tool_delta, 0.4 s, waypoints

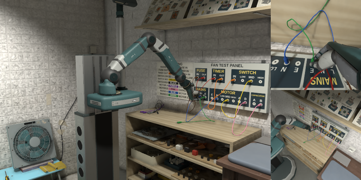R 482 294 1737, 96 19 21, -24 93 26, 0, tips 15 37 124, 16 57 126, 7 45 63. Base. Camera 457, 0 14 99, 100 1 0

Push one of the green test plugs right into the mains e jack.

R500500500500500500509t500493500i499507499m499499510 B500500500
